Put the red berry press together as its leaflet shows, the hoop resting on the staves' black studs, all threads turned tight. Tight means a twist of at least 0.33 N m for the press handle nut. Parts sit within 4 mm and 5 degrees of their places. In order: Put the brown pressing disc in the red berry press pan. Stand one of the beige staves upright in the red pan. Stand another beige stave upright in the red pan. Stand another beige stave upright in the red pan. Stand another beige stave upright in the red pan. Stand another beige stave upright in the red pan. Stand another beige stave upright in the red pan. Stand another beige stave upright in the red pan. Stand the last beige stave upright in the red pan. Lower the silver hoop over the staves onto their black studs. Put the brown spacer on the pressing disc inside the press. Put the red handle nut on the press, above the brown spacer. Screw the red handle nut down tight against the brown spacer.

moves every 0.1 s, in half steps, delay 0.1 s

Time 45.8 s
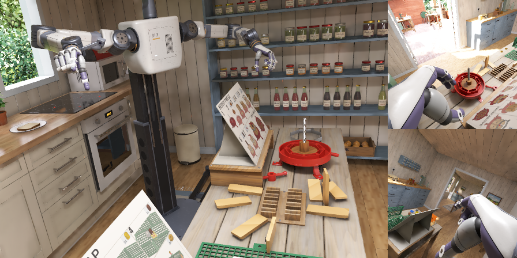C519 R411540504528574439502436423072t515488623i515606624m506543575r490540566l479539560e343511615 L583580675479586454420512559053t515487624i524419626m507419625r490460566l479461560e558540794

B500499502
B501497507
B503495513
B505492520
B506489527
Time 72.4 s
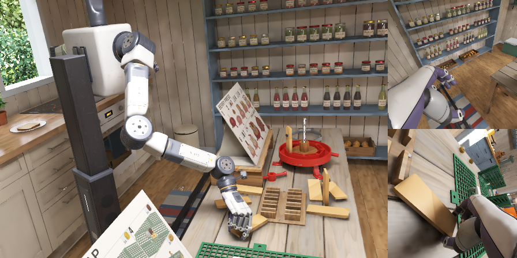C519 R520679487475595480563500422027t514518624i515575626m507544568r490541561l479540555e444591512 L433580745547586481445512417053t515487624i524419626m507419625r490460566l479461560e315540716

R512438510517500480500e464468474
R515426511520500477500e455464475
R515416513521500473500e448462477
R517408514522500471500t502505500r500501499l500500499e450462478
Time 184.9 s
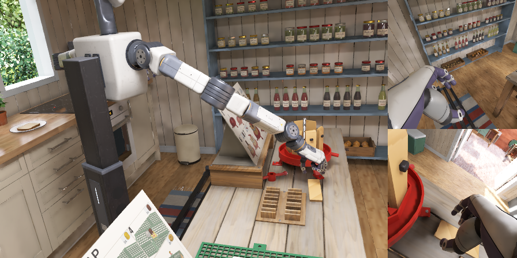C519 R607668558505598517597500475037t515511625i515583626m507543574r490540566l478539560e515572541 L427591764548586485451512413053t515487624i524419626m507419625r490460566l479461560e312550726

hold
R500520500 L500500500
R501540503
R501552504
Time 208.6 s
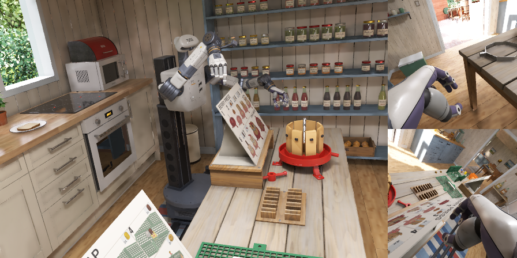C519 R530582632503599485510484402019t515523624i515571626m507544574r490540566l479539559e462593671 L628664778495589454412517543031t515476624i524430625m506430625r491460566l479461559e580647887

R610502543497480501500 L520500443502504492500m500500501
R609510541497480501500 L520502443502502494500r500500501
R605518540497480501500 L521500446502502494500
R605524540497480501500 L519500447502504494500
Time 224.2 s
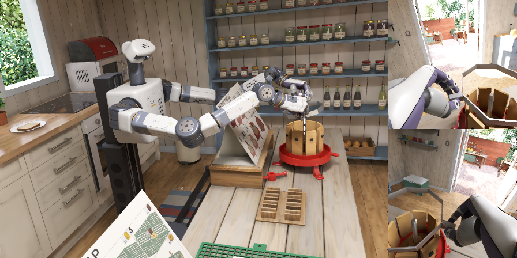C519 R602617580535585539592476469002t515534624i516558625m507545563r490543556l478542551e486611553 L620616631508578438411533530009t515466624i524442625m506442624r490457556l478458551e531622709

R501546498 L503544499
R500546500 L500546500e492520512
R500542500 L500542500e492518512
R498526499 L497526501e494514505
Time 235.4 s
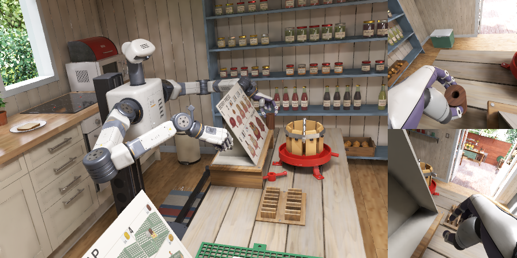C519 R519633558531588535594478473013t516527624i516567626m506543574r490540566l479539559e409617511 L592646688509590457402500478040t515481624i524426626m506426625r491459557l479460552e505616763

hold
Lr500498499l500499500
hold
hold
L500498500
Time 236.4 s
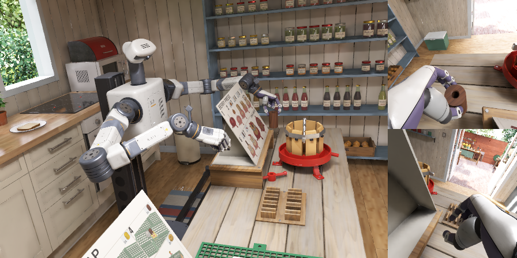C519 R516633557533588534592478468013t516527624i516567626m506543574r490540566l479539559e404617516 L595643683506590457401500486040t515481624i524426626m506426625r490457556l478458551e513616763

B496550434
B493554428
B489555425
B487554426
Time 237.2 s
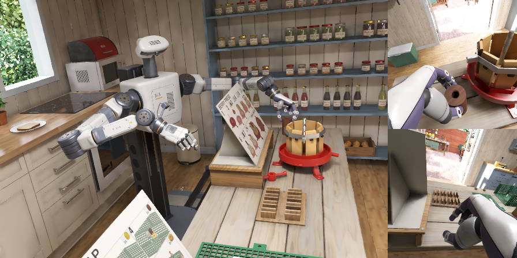C519 R483632568543588519573478435013t516527624i516567626m506543574r490540566l479539559e364617573 L605644653489590458403500525040t515481624i524426626m506426625r490457556l478458551e560616758

B492515476
B497506491
hold
hold
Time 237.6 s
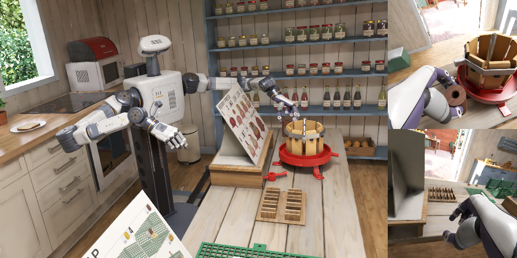C519 R476632572545588515567478430013t516527624i516567626m506543574r490540566l479539559e357617586 L604643648486590458406500533040t515481624i524426626m506426625r490457556l478458551e567616755

L500500500
hold
hold
hold
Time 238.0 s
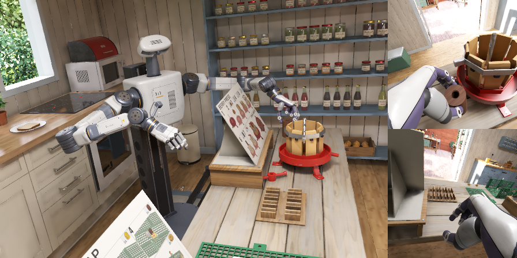C519 R476632571544588515568478430013t516527624i516567626m506543574r490540566l479539559e357617586 L604644647486590459405500532040t515481624i524426626m506426625r490457556l478458551e566616755

hold
L500478500
L501452498
L502428488
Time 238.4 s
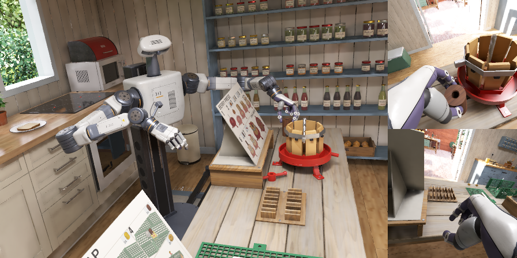C519 R476632571544588515568478430013t516527624i516567626m506543574r490540566l479539559e357617586 L604641647486590459405500532040t515481624i524426626m506426625r490457556l478458551e567615755

L503416476
L506410460
L509410446
L510414436
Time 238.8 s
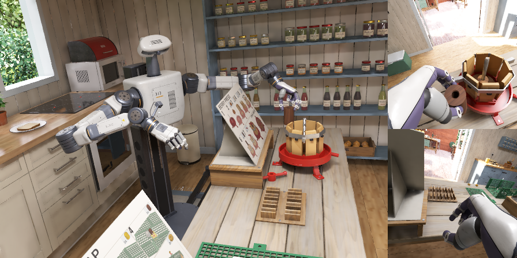C519 R476632571544588515568478430013t516527624i516567626m506543574r490540566l479539559e357617586 L605623641486590459405500533040t515481624i524426626m506426625r490457556l478458551e569613747

L512420435
L513426426e504460407
L515434421e498454407
L515446414
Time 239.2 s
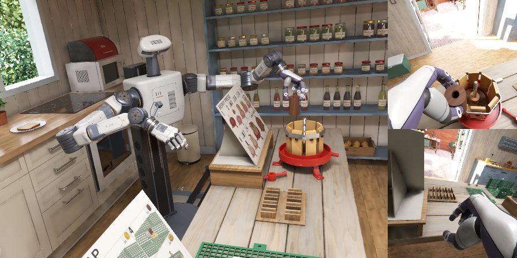C519 R476633571544588515568478430013t516527624i516567626m506543574r490540566l479539559e357617586 L608607627485590459406499533040t515481624i524426626m506426625r490457556l478458551e571606728

L516460411
L515480419
L513496433
L509516459
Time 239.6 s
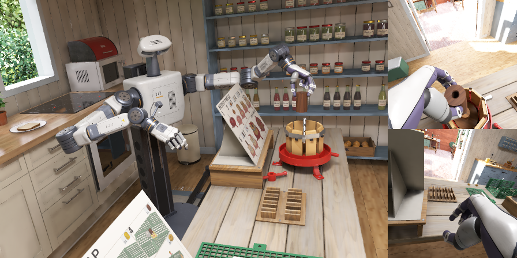C519 R476633571544588515568478430013t516527624i516567626m506543574r490540566l479539559e357617586 L611600609485590459406499533040t515481624i524426626m506426625r490457556l478458551e568598707

L504530480
L501526496
hold
hold
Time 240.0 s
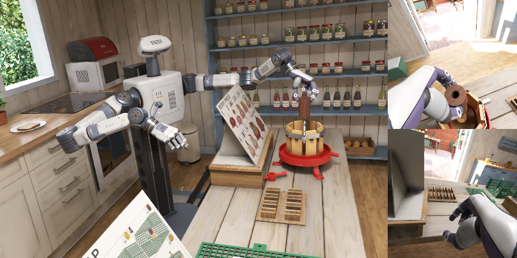C519 R476632571544588515568478430013t516527624i516567626m506543574r490540566l479539559e357617586 L612605605485590459405500533040t515481624i524426626m506426625r490457556l478458551e567599702

hold
L500500500
L502504501
L504508501
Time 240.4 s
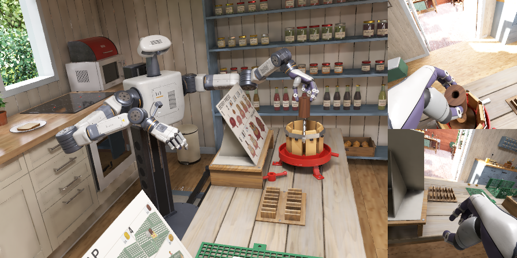C519 R476632571545588515568478430013t516527624i516567626m506543574r490540566l479539559e357617586 L612605605486590459405500532040t515481624i524426626m506426625r490457556l478458551e567599703

L501508503
L501508503
L499508502
L500510500
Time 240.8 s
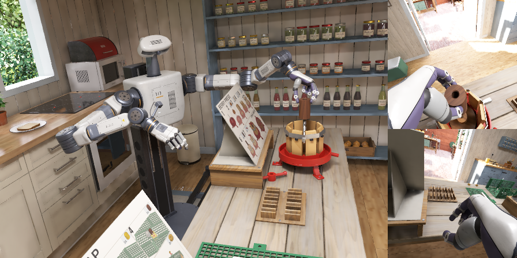C519 R476632571544588515568478430013t516527624i516567626m506543574r490540566l479539559e357617586 L612607606486590459405500533040t515481624i524426626m506426625r490457556l478458551e567600703

L500508500
L502508501
L500508500
L500508500
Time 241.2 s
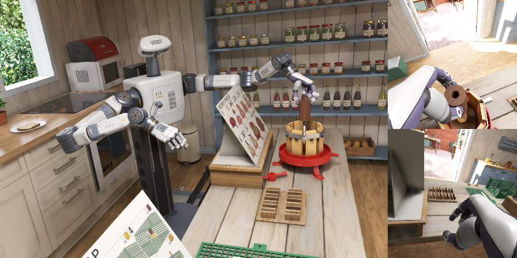C519 R476632571544588515568478430013t516527624i516567626m506543574r490540566l479539559e357617586 L613609606486590459405500533040t515481624i524426626m506426625r490457556l478458551e567601704

L500506500
hold
hold
hold
L499512502
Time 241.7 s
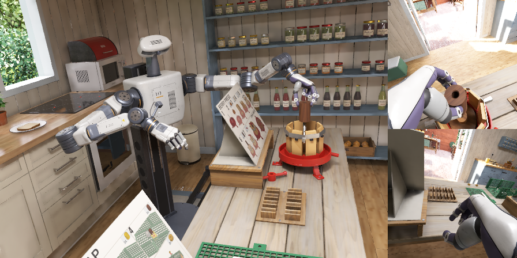C519 R476632571544588515568478430013t516527624i516567626m506543574r490540566l479539559e357617586 L613610606486590459405500532040t515481624i524426626m506426625r490457556l478458551e568602704

L500524500
L500536500
L500540500
L500554500
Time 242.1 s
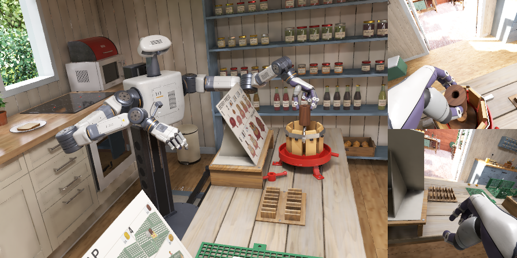C519 R476632571544588515568478430013t516527624i516567626m506543574r490540566l479539559e357617586 L613615606486590459405500532040t515481624i524426626m506426625r490457556l478458551e568605705

L500562500e502526520
L500562500
L499556502
L498548499
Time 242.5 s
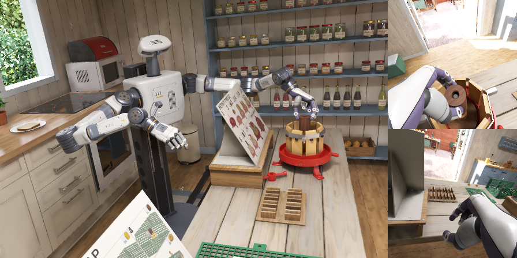C519 R476632571545588515568478430013t516527624i516567626m506543574r490540566l479539559e357617586 L613627606486590459405500532040t514481624i524426626m506426625r490457556l478458551e568610708

L500540500
L500528500
L500518500
L500508500
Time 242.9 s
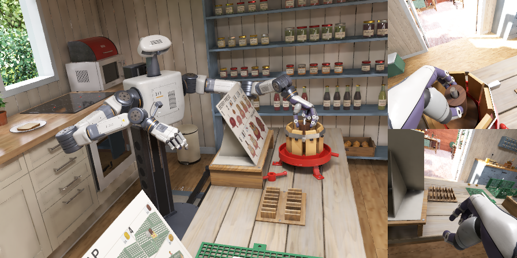C519 R476632571544588515568478430013t516527624i516567626m506543574r490540566l479539559e357617586 L612635606486590459405500532040t514481624i524426626m506426625r490457556l478458551e568615709

L500504500
hold
hold
Re502508501
Re508526502
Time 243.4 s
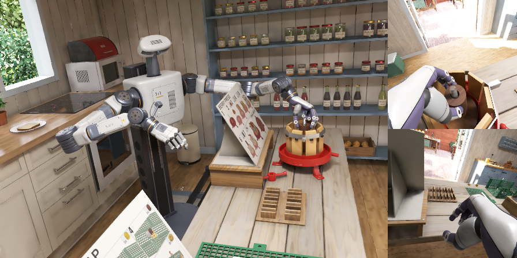C519 R476632571545588515568478430013t516527624i516567626m506543574r490540566l479539559e357617586 L612636606486590458405500532040t515481624i524426626m506426625r490457556l478458551e568615709

Re513546504
Re522554505
Re523556505
Re529562509
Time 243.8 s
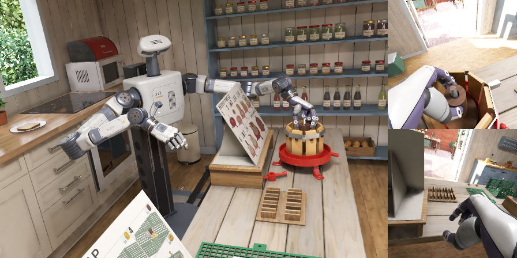C519 R476632571545588516568478430013t516527624i516567626m506543574r490540566l479539559e359625586 L612636606486590458405500532040t515481624i524426626m506426625r490457556l478458551e568615710

Re534566511
Re536562511
hold
hold
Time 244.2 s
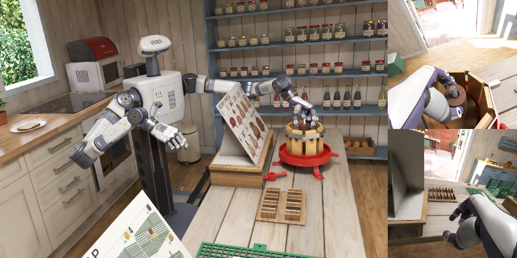C519 R476632571545588516568478430013t516527624i516567626m506543574r490540566l479539559e366638589 L612636606486590458405500532040t515481624i524426626m506426625r490457556l478458551e568615710

Re504504501
hold
hold
R480500490497494503500 Lt502490499i500506499m500505499
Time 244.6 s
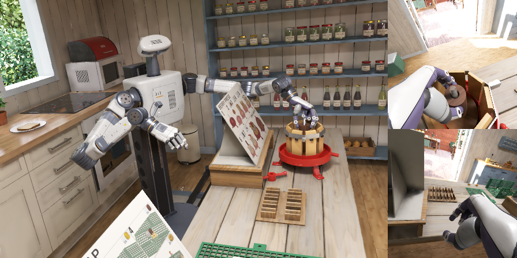C519 R476632571545588515568478430013t516527624i516567626m506543574r490540566l479539559e367640589 L612636606486590458405500532040t515481624i524426626m506426625r490457556l478458551e568615710

R454500479495486509500 L502498501t500497500i500502500m500501500
R429500467491478514500 L502480507t500501500i500499500m500499500
R412498460488472517500 L503460511t499503500i499496500m500496500
R402498458486470519500e436450524 L504440520t500505500i500493500m500494500
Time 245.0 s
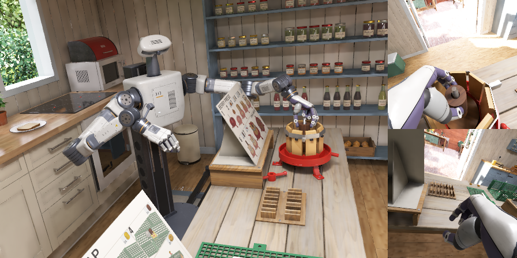C519 R465633566536592516577480439013t516527624i516567626m506543574r490540566l479539559e359634591 L613634607486590459405500532043t515483625i524425626m506426625r490457556l478458551e568615710

R398496457484468516500e448464525 L503434530497502501500t500507500i500491500m500492500r500500503l500500503
R398498457484468516500e463482524 L503444551491506501500t500505500i500494500m500494500r500501504l501502505
R401500456483468515500 L500460573487508502500r500503507l500501503
R402500458481468515500 L496472593485510501500i500500499r500502504l501502505
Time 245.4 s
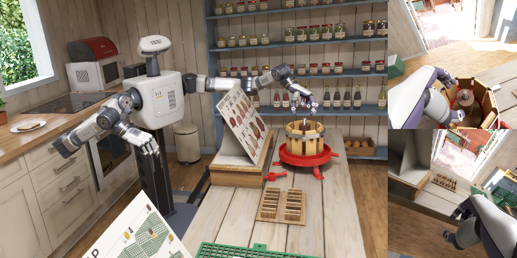C519 R443632557522597512590484460013t516527624i516567626m506543574r490540566l479539559e348626596 L613621615484588455406501535058t515489625i524416626m506418625r490457559l478459555e570611715

R407500462481468513500 L489482601482512503500r500500503
R420500468484474512500 L480484603485514501500r500500502e495508622
R441502475487480508500 L470484600487516500500r500500502l500500502e487498622
R467502485494488506500 L456482591492516498500e481488612
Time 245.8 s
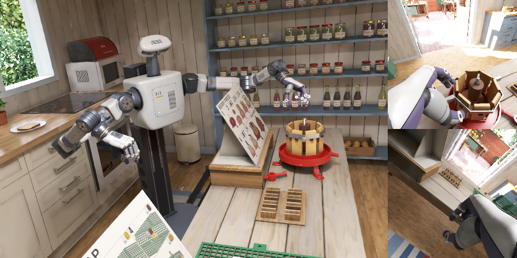C519 R425632549513599503597488481013t516527624i516567626m506543574r490540566l479539559e345628599 L610617635480583447410505542058t514490625i524416625m506417625r490459564l479461559e570613739

R489502496 L440482582499514496500r500500502e477482600
R498500499499500502500 L426482569507514492500r500501501e477474585
L415482557512514489500r500501501
L410484545512512487500
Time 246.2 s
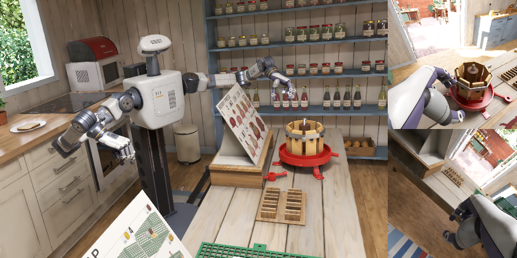C519 R422632548511599501598489485013t516527624i516567626m506543574r490540566l479539559e345628599 L596613652479584450415509551058t514490625i524416625m506417625r490460566l478461560e566610760

L415482538513510485500
L427486531512510487500
L446490525509508490500
L471496512
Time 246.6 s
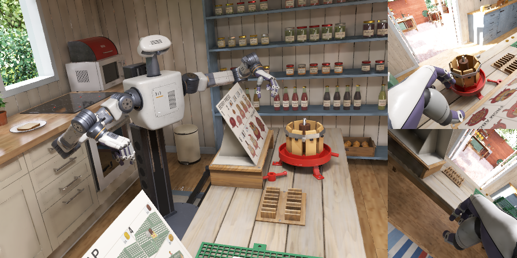C519 R422632548511599501598489484013t516527624i516567626m506543574r490540566l479539559e345628599 L580610659484590459419512558058t514490625i524416625m506417625r490460566l478461560e562605769

L491498503
hold
L501500498502500501500
hold
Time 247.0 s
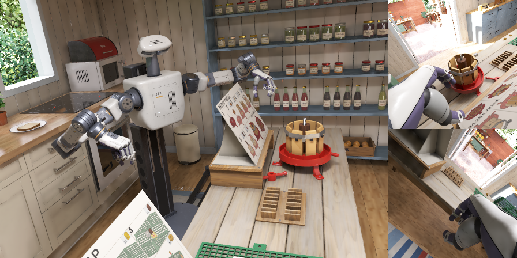C519 R422632548511599501598489484013t516527624i516567626m506543574r490540566l479539559e345628599 L578610661485591460420513559058t514490625i524416625m506417625r490460566l478461560e561604771

L500500500
hold
Rt499496501i500506501m500500504
Rt499484503i501517502m499504521
Rt499471501i504529501m498526543
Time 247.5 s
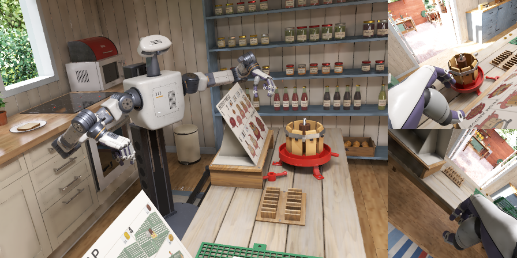C519 R422632548511599501598489484016t515525625i516570626m506543577r490540566l479539559e345628599 L577610661485591461420512559058t514490625i524416625m506417625r490460566l478461560e562604770

Rt500467498i507531498m497554545
Rt500475496i506522496m501553527
Ri505510497m502538507
Rt500495499i502504499m502517500
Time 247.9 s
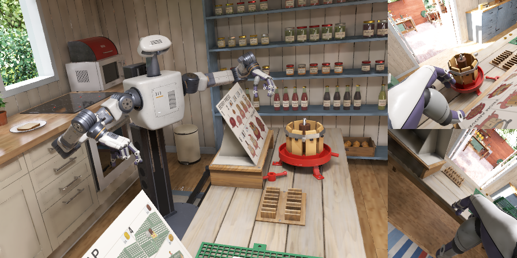C519 R422632548511599501598489484093t515490624i522603625m505595625r490540566l479539559e345628599 L577610661485591461420512559058t514490625i524416625m506417625r490460566l478461560e562604770

hold
hold
B501499504
B502497510
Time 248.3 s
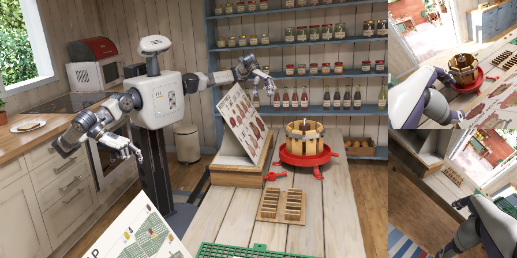C519 R422632548511599501598489485096t515488623i524604625m506606625r490540566l479539559e345628599 L578610661485591461420512559058t514490625i524416625m506417625r490460566l478461560e562604770

B503494519
B504491527
B506489535
B508486541
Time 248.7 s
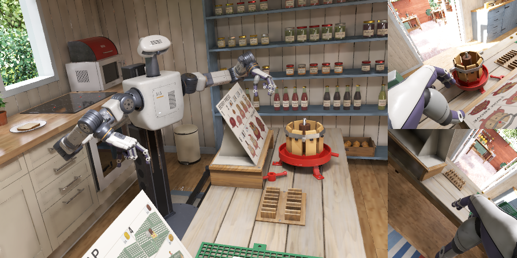C519 R431632544511599502599489491096t515488623i524605625m506606625r490540566l479539559e349628593 L579610667487591460417512554058t514490625i524416625m506417625r490460566l479461560e557604774

B508483549
B508480555
B509478561
B509475567
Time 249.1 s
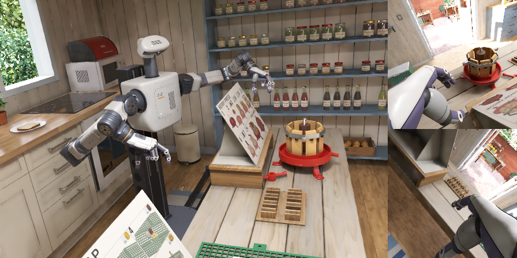C519 R452632538510599503599489505096t515488623i524605625m506606625r490540566l479539559e363628575 L580610681493591458409512541058t514490625i524416625m506417625r490460566l479461560e544604784

B508472571
B507469575
B506466580
B505465583
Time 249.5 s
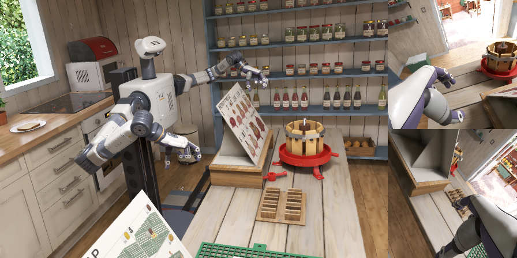C519 R481632535509599506596490527096t515488623i524605625m506606625r490540566l479539559e386628552 L576610702502591458403512520058t514490625i524416625m506417625r490460566l479461560e520604794

B503464584
B500463585
B498462586
B496464584
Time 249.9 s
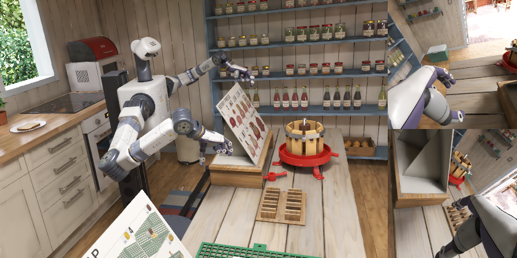C519 R508633538508599507588490547096t515488623i524605625m506606625r490540566l479539559e415628532 L564610721512591460401512499058t514490625i524416625m506417625r490460566l479461560e485604799

B493464584
B491466581
B490468578
B489472574
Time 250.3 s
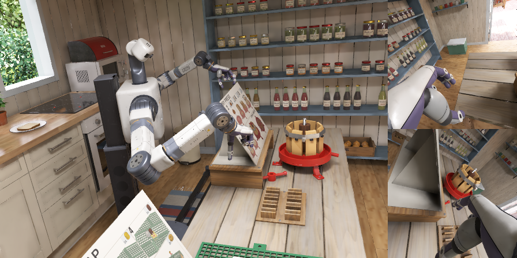C519 R533632548506599509573490567096t515488623i524605625m506606625r490540566l479539559e444628520 L542610740521591464404512474058t514490625i524416625m506417625r490460566l479461560e446604796

B488474571
B488477565
B488480560
B488483555
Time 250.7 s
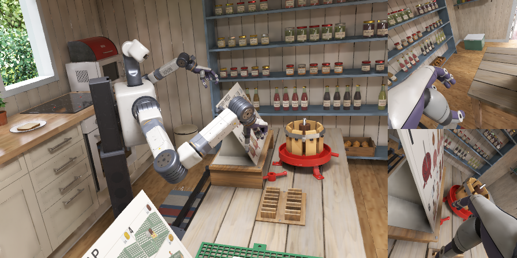C519 R550632565504599510556489582096t515488623i524605625m506606625r490540566l479539559e468628518 L514610754529591470413512453058t514490625i524416625m506417625r490460566l479461560e412604788

B489485548
B491488540
B493491533
B494493526
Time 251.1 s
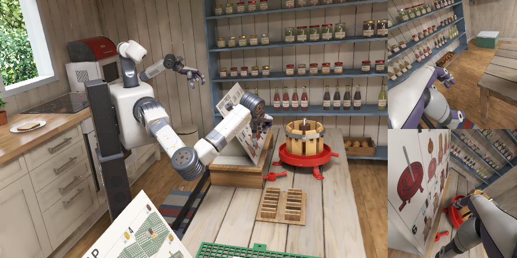C519 R557632578502599511544489589096t515488623i524605625m506606625r490540566l479539559e483628520 L496610760533591474420512442058t514490625i524416625m506417625r490460566l479461560e389604779

B496496517
B498498509
hold
hold
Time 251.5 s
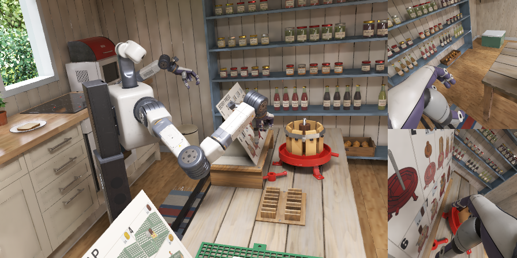C519 R558632583502599511540489591096t515488623i524605625m506606625r490540566l479539559e489628521 L489610762534591475423512438058t514490625i524416625m506417625r490460566l479461560e380604775

hold
hold
hold
R504512499502494494500t500516502i500488501m500488500
